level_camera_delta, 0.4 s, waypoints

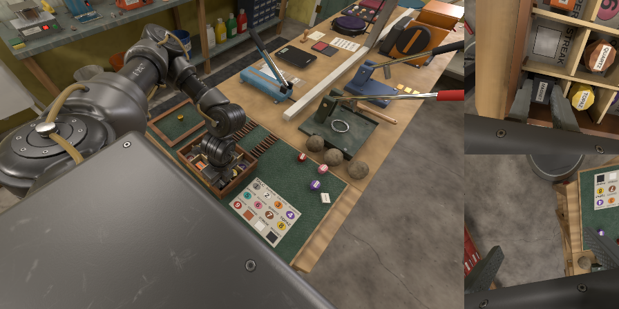R 340 270 -7, 0 100 0, -74 0 67, 110. L -38 635 323, -1 100 0, 70 0 71, 25. Base. Head 42 55. Camera 685, 0 82 57, 100 0 0

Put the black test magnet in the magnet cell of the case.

R500500500 L500514499500500500496 B500500500
